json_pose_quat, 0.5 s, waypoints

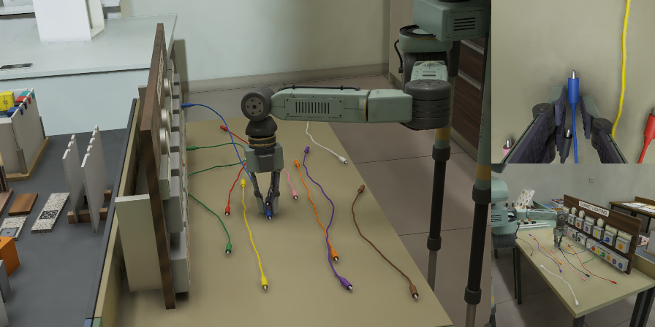R 689 252 20, 0 13 -99, 100 2 0, 17. Base. Camera 837 1567 723, -7 -91 -41, -99 11 -7
{"arm": {"position": [0.689, 0.252, 0.020], "rotation": [0.045, -0.698, -0.713, -0.044], "gripper": 0.017}, "base": [0.000, 0.000, 0.000]}

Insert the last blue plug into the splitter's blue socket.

{"arm": {"gripper": 0.000}, "base": [0.000, -0.001, 0.000]}
